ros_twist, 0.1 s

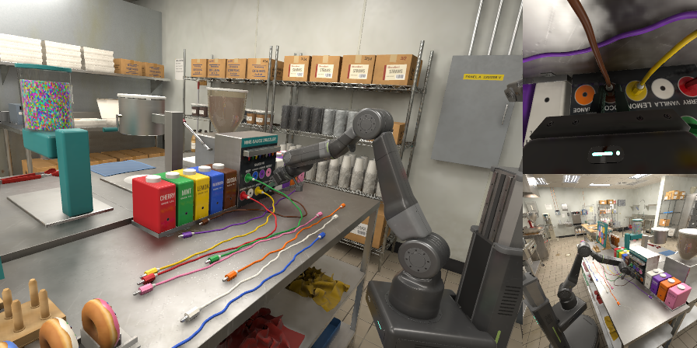R 572 -470 56, 61 -36 -70, 51 86 0, 16. Base. Camera 508 891 471, 7 -97 -25, -99 -9 7

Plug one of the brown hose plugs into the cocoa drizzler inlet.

twist: {linear: {x: 0.040, y: -0.023, z: -0.002}, angular: {x: -0.01, y: -0.08, z: 0.01}}
gripper: {position: 0.000}
cmd_vel: {linear: {x: 0.000, y: 0.000}, angular: {z: 0.00}}
